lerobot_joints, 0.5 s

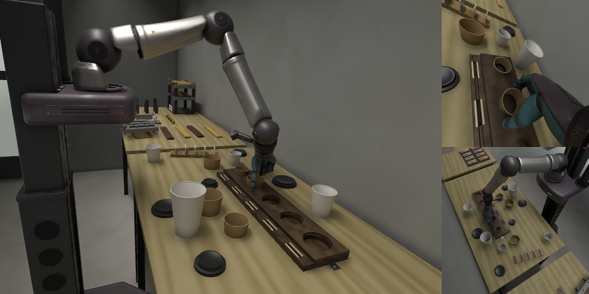R joints 4 74 -28 84 -88 -58 45, 557 -93 52, -5 3 -100, 65 76 -1, 80, tips 15 -1 125, 24 94 125, 6 94 125, -10 41 64, -22 40 58. Torso joints 875. Base. Camera 68 -852 448, 39 87 -30, 92 -39 7
{"j1.pos": 3.8, "j2.pos": 74.3, "j3.pos": -28.3, "j4.pos": 83.9, "j5.pos": -87.6, "j6.pos": -58.3, "j7.pos": 44.8, "grip.pos": 83, "thumb_x.pos": 14.8, "thumb_y.pos": -0.6, "thumb_z.pos": 124.7, "index_x.pos": 23.5, "index_y.pos": 94.0, "index_z.pos": 125.4, "middle_x.pos": 6.3, "middle_y.pos": 93.8, "middle_z.pos": 125.1, "ring_x.pos": -9.9, "ring_y.pos": 41.0, "ring_z.pos": 63.8, "little_x.pos": -21.8, "little_y.pos": 39.8, "little_z.pos": 57.6, "t1.pos": 875.0, "forward.pos": 0.0, "left.pos": 0.0, "turn_left.pos": 0.0}

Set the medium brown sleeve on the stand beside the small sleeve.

{"j1.pos": 3.4, "j2.pos": 72.3, "j3.pos": -28.9, "j4.pos": 85.3, "j5.pos": -88.5, "j6.pos": -58.9, "j7.pos": 45.6, "grip.pos": 83, "thumb_x.pos": 14.8, "thumb_y.pos": -0.7, "thumb_z.pos": 124.7, "index_x.pos": 23.4, "index_y.pos": 94.7, "index_z.pos": 125.5, "middle_x.pos": 6.2, "middle_y.pos": 93.6, "middle_z.pos": 125.1, "ring_x.pos": -9.9, "ring_y.pos": 40.0, "ring_z.pos": 66.0, "little_x.pos": -20.9, "little_y.pos": 38.7, "little_z.pos": 59.9, "t1.pos": 875.0, "forward.pos": -0.1, "left.pos": -0.1, "turn_left.pos": 0.0}
